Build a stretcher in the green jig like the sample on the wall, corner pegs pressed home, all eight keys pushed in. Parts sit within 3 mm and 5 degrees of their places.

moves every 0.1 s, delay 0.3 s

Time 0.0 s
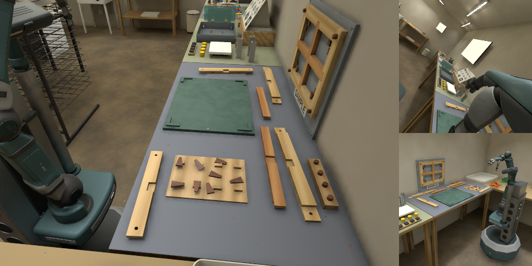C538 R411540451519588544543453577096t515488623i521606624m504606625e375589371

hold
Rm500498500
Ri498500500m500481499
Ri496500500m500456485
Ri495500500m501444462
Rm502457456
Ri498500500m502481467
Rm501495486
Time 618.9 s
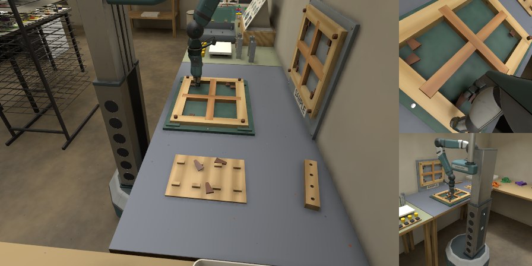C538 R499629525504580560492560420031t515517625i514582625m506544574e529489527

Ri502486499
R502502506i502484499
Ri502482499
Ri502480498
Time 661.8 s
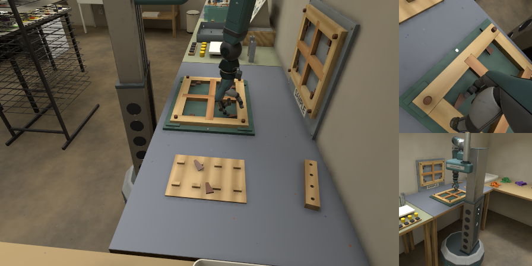C538 R535629454560580495420560508031t515516624i514580625m507544574e533482455

R506499498i501490500
R506499498i502489499
R506500498i502487499
Ri502485499
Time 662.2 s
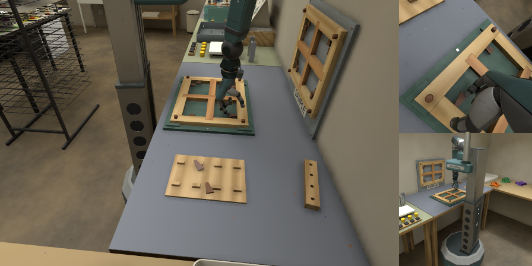C538 R536629455559580495420560508032t515516624i514583626m507544574e533481456

R505500498i502484498
Ri502483498
Ri502483498
Ri502483498
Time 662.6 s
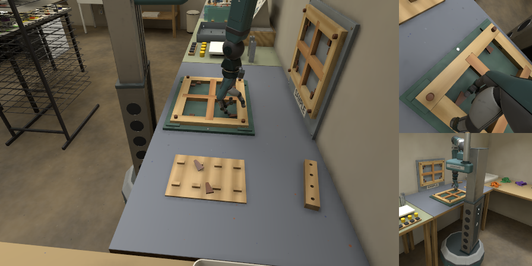C538 R537629455559580495420559508032t515516624i515583626m507544574e533481456

hold
Ri502486498
hold
hold
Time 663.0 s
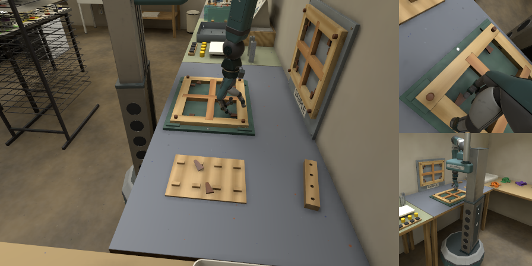C538 R537628455559580495420559508029t515516624i515577625m507544574e533481456

R504500497
R504500496
R504500495i501489499
hold
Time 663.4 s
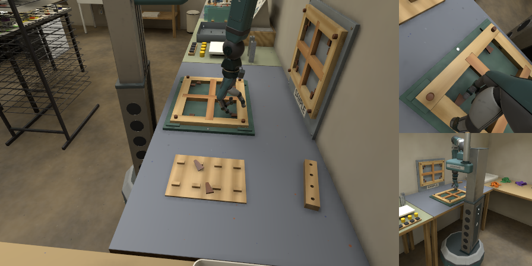C538 R537628455559580495420559508028t515516624i515576625m507544574e533481456

R505501496
hold
Ri502490499
hold
